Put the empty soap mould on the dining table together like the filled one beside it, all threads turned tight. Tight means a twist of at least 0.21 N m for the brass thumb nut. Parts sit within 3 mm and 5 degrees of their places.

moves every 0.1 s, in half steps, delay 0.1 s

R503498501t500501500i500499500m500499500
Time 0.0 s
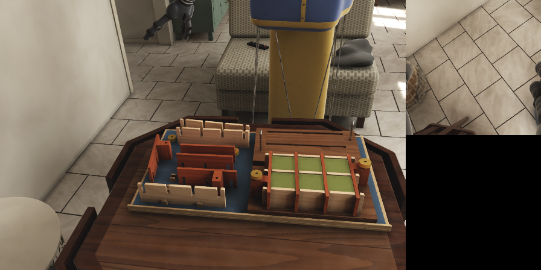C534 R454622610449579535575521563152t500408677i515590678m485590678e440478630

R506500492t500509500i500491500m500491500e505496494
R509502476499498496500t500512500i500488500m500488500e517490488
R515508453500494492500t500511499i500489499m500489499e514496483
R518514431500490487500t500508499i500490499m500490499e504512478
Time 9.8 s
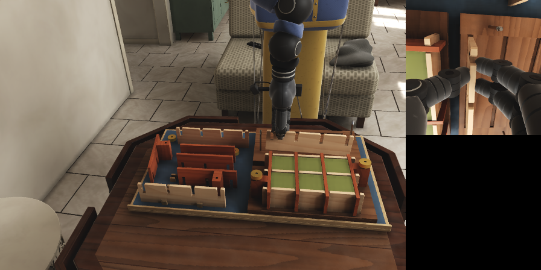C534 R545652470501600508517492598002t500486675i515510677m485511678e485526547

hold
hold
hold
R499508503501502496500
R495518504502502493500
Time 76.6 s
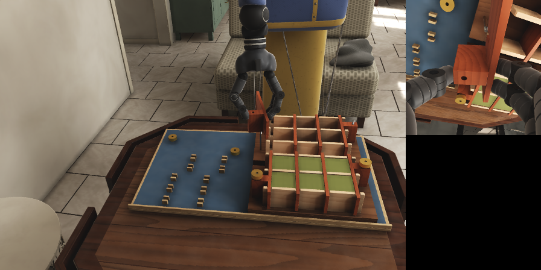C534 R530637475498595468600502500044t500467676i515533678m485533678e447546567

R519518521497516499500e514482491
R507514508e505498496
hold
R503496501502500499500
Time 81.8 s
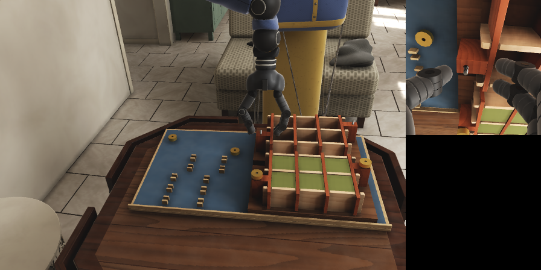C534 R534654481495595470599501488050t500463677i515536678m485536678e452542564

R454466506518426517500t500502500i500498500m500498500e487460519
R449490505520420517500t500511497i500491498m500491498e490478514
R452504507521418514500t500502500i500497500m500498500e494488508
R454516506521418512500t500503500i500497500m500497500e499494503
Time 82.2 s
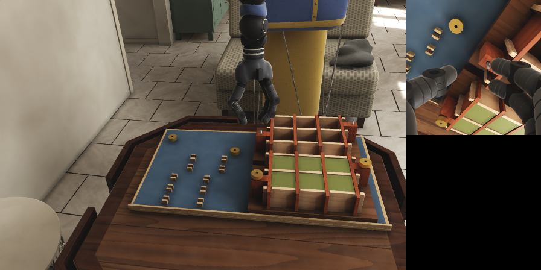C534 R527647482497597478594510531042t500467676i515532678m485532678e450534568

R459522504518418509500t500509498i500492499m500493499e505498496
R464536505519418507500t500501500i500499500m500499500e510504491
R468546506518420505500t500496502i500502501m500502501e516508485
R478558505513438502500
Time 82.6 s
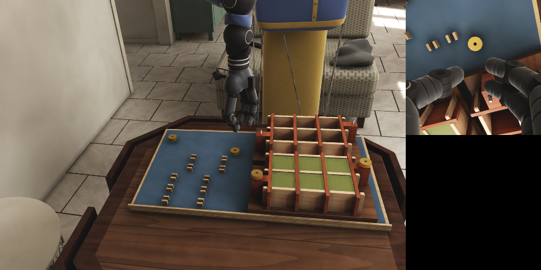C534 R516653483499600493552506585025t500477674i515524677m485525677e450532568

R487564504507460502500t500497501m500502501
R492554502503480501500t500499500
R501532502
R501516504
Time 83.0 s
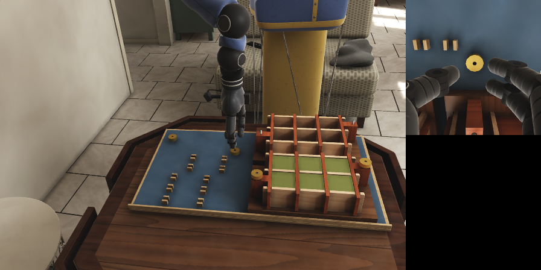C534 R512665484500600500522500598035t500470677i515528678m485528678e453537564

R503502501
hold
hold
R503516501
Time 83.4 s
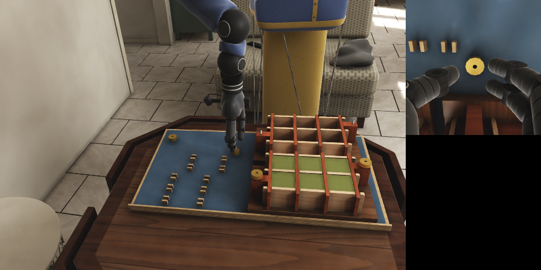C534 R512668484500600500521500598036t500470677i515528678m485529678e453538564

R503534501502500499500i500499500
R503540501t500504499i500497499m500497499
R503532501t500503500i500498500m500497500
R503518501t500504499i500497499m500497499
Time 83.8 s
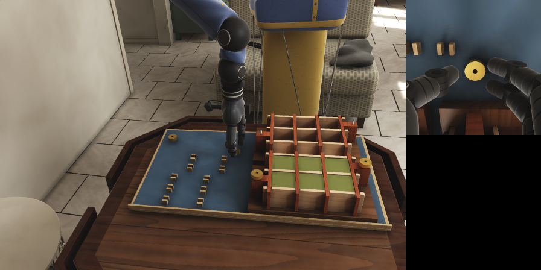C534 R512674484500600501521499598034t500471676i515527678m485528678e454542562

Rt500500501i500500501m500499500
Rt500499500
Rt500503500i500497500m500497500
Rt500505500i500494500m500496501
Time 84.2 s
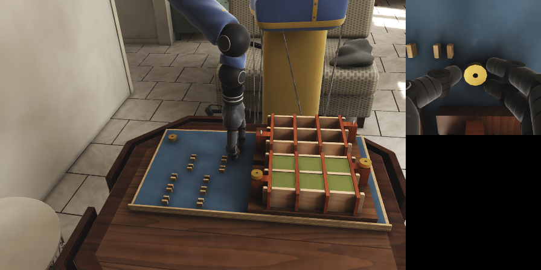C534 R512677484500600501521499598030t500473676i515526678m485526677e454544562

R501498502
Rt500504500i500496500m500496500
Rt500504499i500496499m500497499
Rt500508497i500493498m500494498
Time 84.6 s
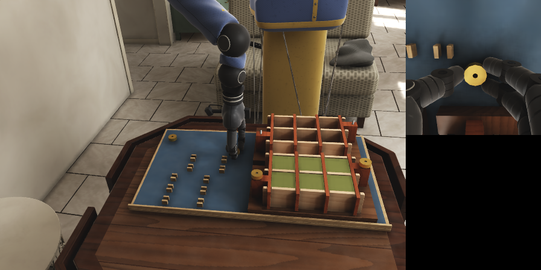C534 R512677484500600501521499598022t500477677i515521679m485522678e454544562

Rt500505498i500495498m500497499
Rt500505498i500494498m500496499
Rm500497499
Rt500504499
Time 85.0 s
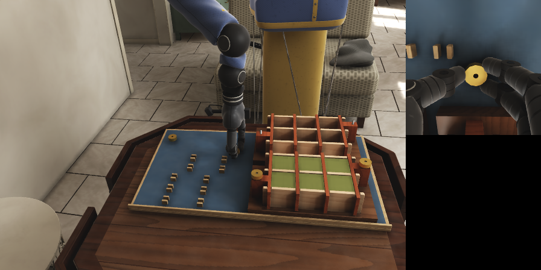C534 R512677484500600501521499598018t500479676i515520678m485520678e454544562

hold
R503494501i500495499
R503480501m500498500e504488499
R503462501i500496499
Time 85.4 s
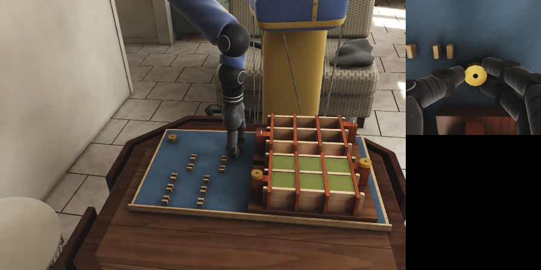C534 R512677484500600501521499598018t500479676i515520678m485520677e454544562

R504438501500498500500t500504499
R507426502500490500500
R511428501500456500500m500498499
R511440501500422500500e515450500
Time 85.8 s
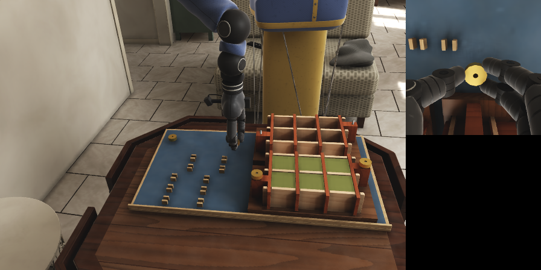C534 R513666484500600501518499598019t500479676i515520678m485520678e453537564

R515452500500406500500e520446498
R516456499500404500500t500503499
R520458498500402500500m500499500
R523464499500404500500
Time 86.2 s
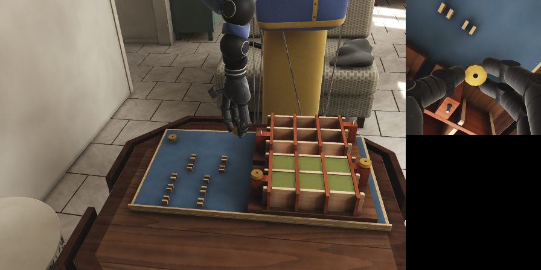C534 R515655483500600500455500589019t500479676i515520678m485520678e456525564

R527470498500402500500
R533474498500400500500e538460488
R537482497500402500500i500497499e543462484
R541488498500402500500
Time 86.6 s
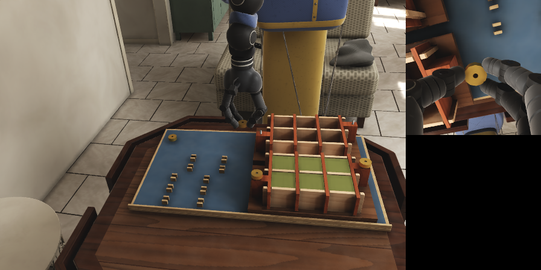C534 R520649483500600501407500537019t500479676i515520678m485520678e463516563

R545494496500404500500
R546500498500406500500
R539506498500424500500e526508482
R529510499499448498500e510526484
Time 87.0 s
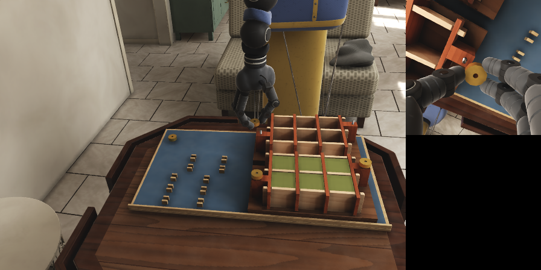C534 R528648482500600501403500475019t500479676i515520678m485520678e473509559

R515508500499474498500e501522491
hold
Rt500502499
hold
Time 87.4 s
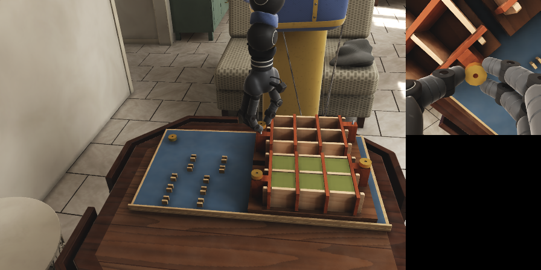C534 R533650481500600501417501445019t500479676i515520678m485520678e474511558

R503498503
R501502504
R499506504499500503500
R501508504t500503499
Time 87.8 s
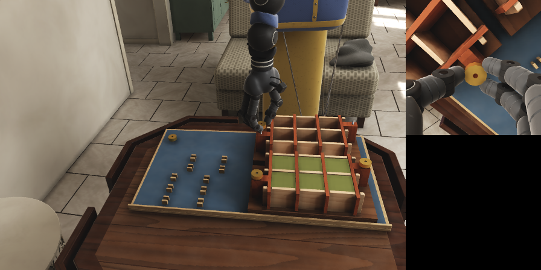C534 R533651481501600501417501445019t500478676i515520678m485520678e473512558

R503506503
R503506501
R501506502
R501508502
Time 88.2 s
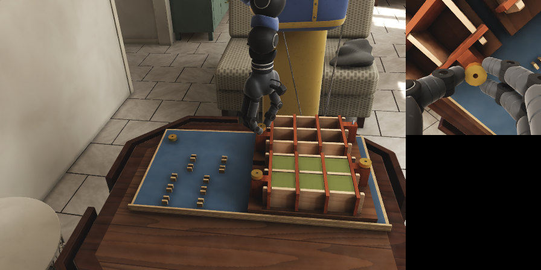C534 R533653482499600500417500445019t500478676i515520678m485520678e474513557

R503508501
hold
hold
hold
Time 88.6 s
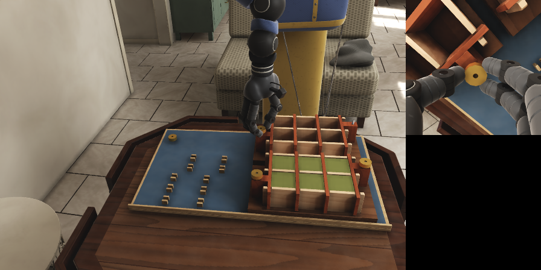C534 R533655482499600500417500445019t500479676i515520678m485520678e474514557

hold
R503496501500542500500
R503496501500584500500m500498499
R502498499500602500500
R500498500498604501500t500503499i500495498e482538497
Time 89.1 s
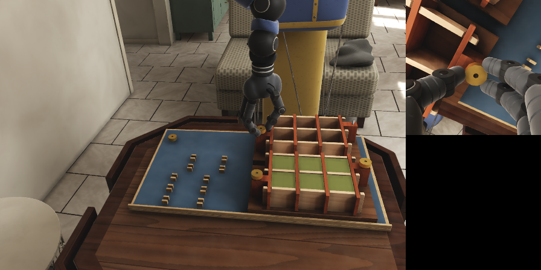C534 R533655481500600501402500481019t500479676i515520678m485520678e472517557

R503498501498602501500t500504499m500497499
R503498501500604500500t500505499
R500498500500602500500m500496499
R501498502500602500500e489534497
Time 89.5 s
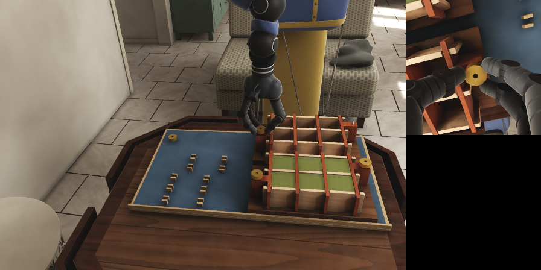C534 R533655481500600500416500555018t500479676i515520678m485520678e468525557

R501498502500602500500m500497499
R501498502500604500500m500498499
R499498503500602500500t500504498i500497499
R499498503500600500500t500504499m500499500e493532498
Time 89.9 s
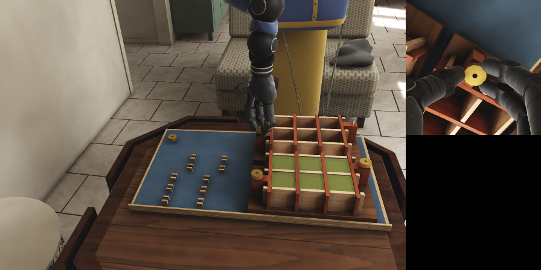C534 R532655481500600500477500597018t500478677i515519678m485519677e465531557

R499498503500598500500
R499498504500598500500t500505498m500498499
R499498504500598500500e495532497
R499500504500598500500
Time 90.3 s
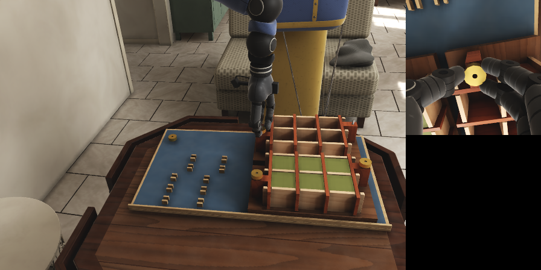C534 R532655481500600500548500588018t500478676i515519678m485519677e462538557

R499498504500598500500i500496499e496524499
R502498506500600500500t500506498m500496499
R502498506500598500500t500507498i500495499
R502498506500596500500
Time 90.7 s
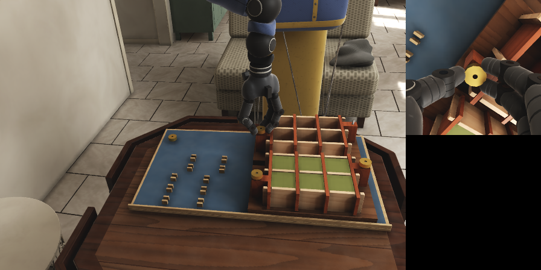C534 R532655481500600500594500533018t500479676i515519678m485519677e460542558

R502498506500596500500e499522498
R504498505500596500500t500506498
R504498505500598500500t500505499
R504498505500598500500t500504499i500496499m500497499e503510497
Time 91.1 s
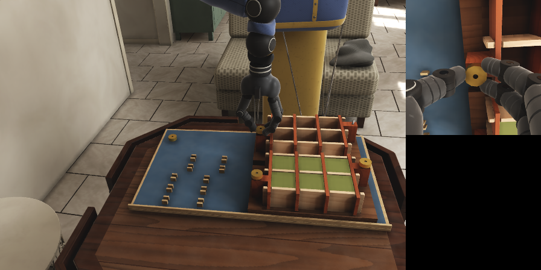C534 R532655481500600500593500463018t500479676i515519678m485520678e459547558

R504498505500592500500e507490496
R504498505500590500500t500503499i500497499m500497499
R503500503500588500500m500497499e503516497
R503500503500590500500t500502499m500497499e503516497
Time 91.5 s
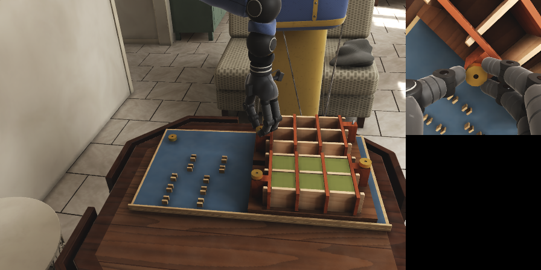C534 R532655482500600500548500412018t500479676i515520678m485521678e459548558

R505498503500590500500e504488499
R505498503500592500500
R503498503500580500500i500497499m500498499e503510497
R503500503500550500500t500501500i500499500m500499500
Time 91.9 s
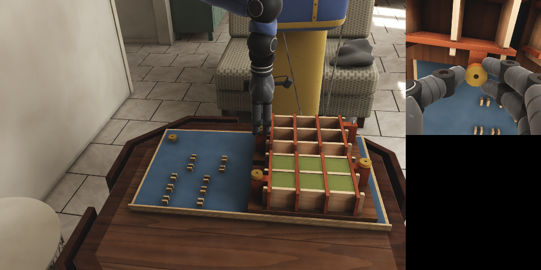C534 R532655482500600500483500401019t500479676i515520678m485521678e460547558

Rt500499500i500501500m500501500
Rt500497500i500502500m500502500
R501498502t500496500i500503500m500503500
Rt500496500i500503500m500503500
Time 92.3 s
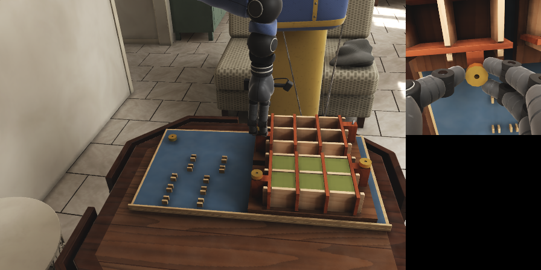C534 R533655482500600500469500405021t500478676i515522678m485522678e459548558

Ri500503500
Rm500501500
R503496501500490500500e502492499
R503496501500456500500i500501500e508474498
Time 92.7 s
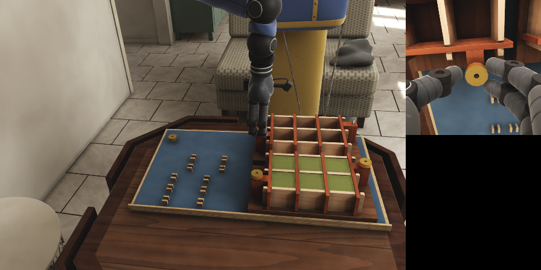C534 R532655482500600501470500405028t500474676i515525678m485525678e459548558

R501496502500422500500t500499500
R501494502500404500500
R499496503500402500500e508480498
R500496500500402500500
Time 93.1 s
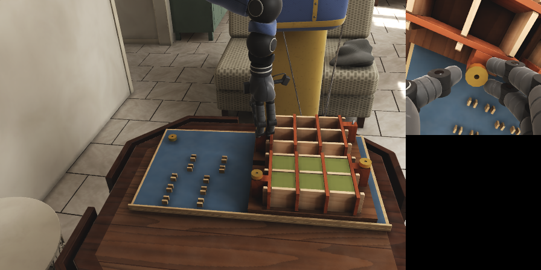C534 R532655482500600501527501404030t500473676i515526679m485525678e460543558

R502496499500402500500e510478497
R500498500500402500500
R499496498498402501500m500501500e511476496
R500496500500402500500
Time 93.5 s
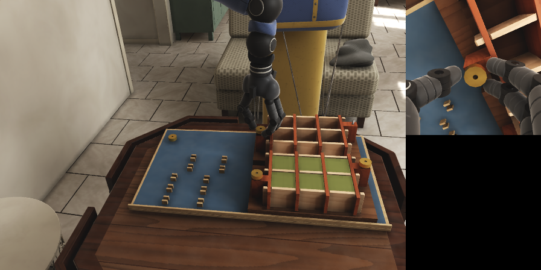C534 R532655482500600501579501439030t500473676i515526679m485525678e462538557

R500496500500404500500
R502496499500402500500e515478495
R504496499500402500500
R504494499498404501500
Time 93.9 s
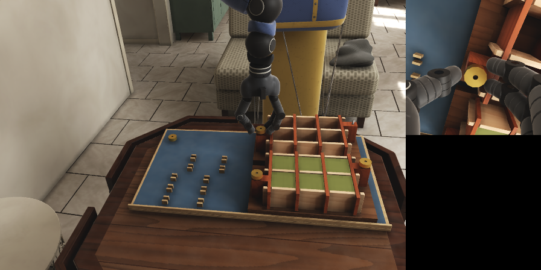C534 R531655481500600501600500507030t500473676i515526679m485526678e464532557

R503498501501404502500e516472497
R502496499501400502500
R504496499500398500500
R504496501500398500500e518474497
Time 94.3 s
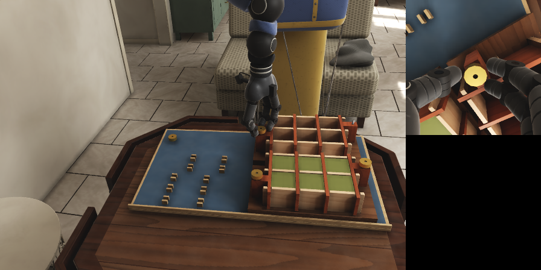C534 R532655481499600501562500578030t500473676i515526679m485526678e467525557

R503496501500398500500
R504496501500398500500e524468497
R505496503500398500500
R505496503498398501500
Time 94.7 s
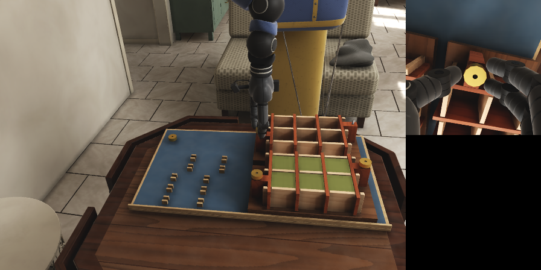C534 R532655481500600501491499600030t500473676i515526679m485526678e471518556

R505496503500398500500
R503496503500396500500e532466496
R503496501500398500500
R503496503500396500500
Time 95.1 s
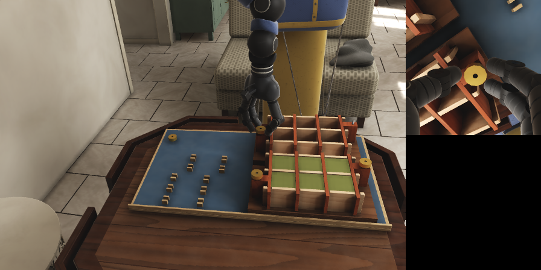C534 R533655481500600501424499565030t500473676i515526679m485526678e477510556

R504496505500396500500
R502496506500396500500
R501496504498394501500e541466498
R501496504498394501500
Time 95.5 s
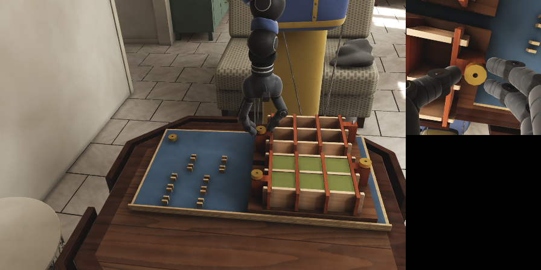C534 R533655481500600501400500494030t500473676i515526679m485526678e484503556

R503494503501396502500e529480497
R501496504501404502500e509500495
R499498503500434500500
hold
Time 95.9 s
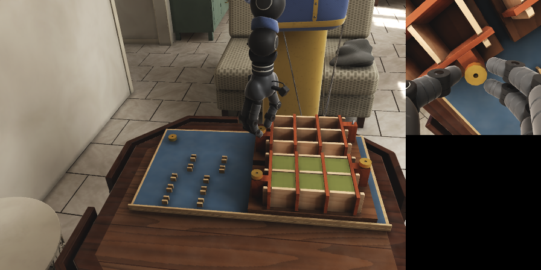C534 R533655482499600500430500429030t500473676i515526679m485526678e490497557

R503496501500496500500
hold
Rt500501500i500496499m500498500
R503500503t500504500i500494499m500496500e492518494
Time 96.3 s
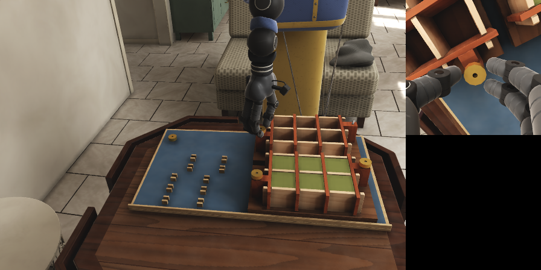C534 R533655482500600500434500425030t500473676i515526679m485526678e490496557

R503500503m500496500e486524494
R503500501t500504500i500496500m500496500e490520495
Rt500501500i500499500m500499500e496512495
Rt500505498i500496498m500496498
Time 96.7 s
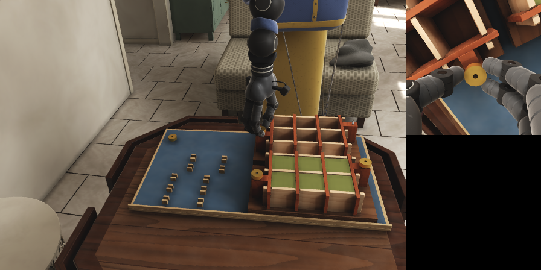C534 R533655482500600500434500425022t500477676i515521678m485522678e488498557

Rt500511496i500491497m500491497
R503498503500502500500t500512495i500490496m500490496
R503496503500534500500t500513496i500489497m500489497e475532495
R504496501500576500500t500512496
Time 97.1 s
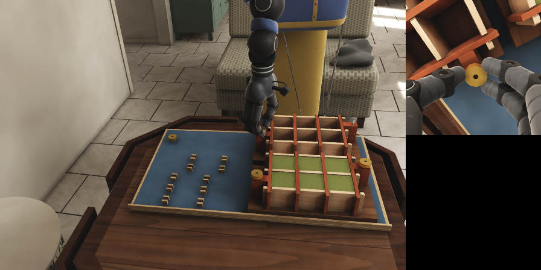C534 R533655482499600500431500428019t500479675i515520677m485521677e488499556

R502498499500600500500t500510496
R502498499500606500500t500509497i500491497m500491497
R503498501500606500500t500508497i500493498m500492498
R503498501500606500500m500493498e475544495
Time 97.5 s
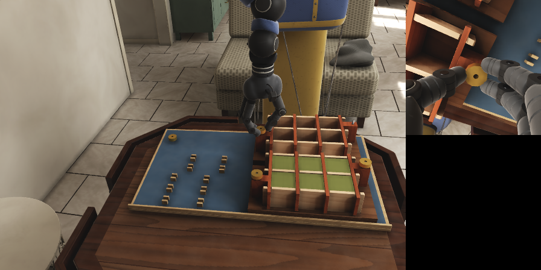C534 R533655481500600501400500492017t500480676i515519677m485520677e479507556

R503498501500604500500t500507498i500494498m500494498
R503498501498606501500t500506498
R503498501498604501500i500495498m500495498e478544496
R501500502500604500500t500506498
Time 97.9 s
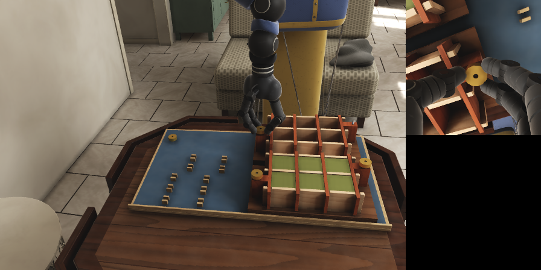C534 R533655481499600500423499564018t500479676i515519678m485520677e473516556

R501498502500602500500t500505498m500496499e482540497
R501498502500600500500t500506498
R503498501500600500500e485536498
R501500504500600500500
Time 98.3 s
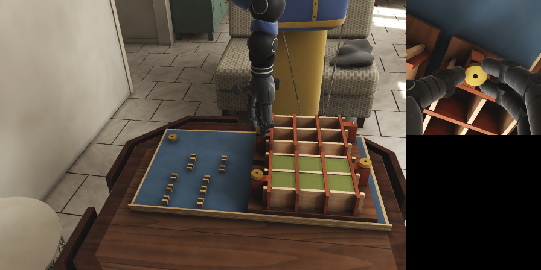C534 R532655481499600500488500599018t500479676i515519677m485520677e469523556

R501498504500598500500
R501500504500600500500e487534500
R501500504500602500500
R502498506500600500500
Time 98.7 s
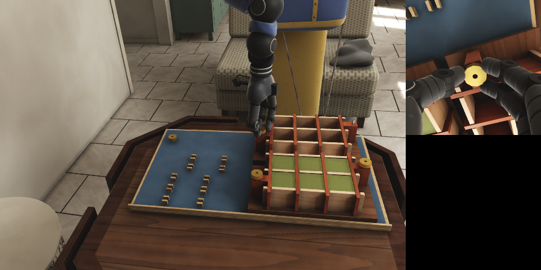C534 R532655481500600500559500581018t500479676i515519677m485520677e465530557

R502500506500598500500e491532499
R504500505500600500500
R504498505500600500500
R504498505500600500500e495532497
